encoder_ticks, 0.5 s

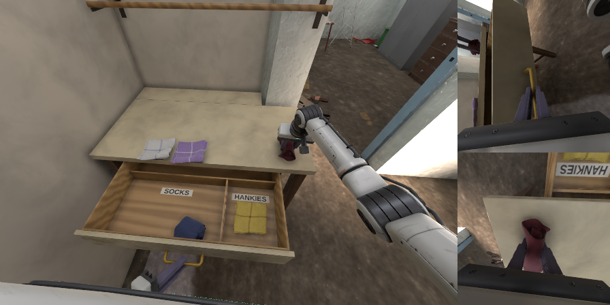R joints 53 9 -36 49 24 -73 27, 688 -198 799, 37 -4 -93, 10 99 0, 32. L joints -23 52 -59 102 -92 -33 48, 237 177 658, 72 -42 -55, -61 -1 -79, 11. Torso joints 389. Base. Head 6 49. Camera 149 8 1355, 66 7 -75, 10 -100 0
2648,2154,1635,2610,2317,1215,2354,32,1783,2642,1375,3210,1003,1677,2597,11,389,0,0,2048,2113,2602

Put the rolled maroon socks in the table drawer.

2649,2171,1643,2685,2321,1147,2367,30,1774,2651,1373,3215,1001,1671,2596,0,389,0,0,2048,2113,2602
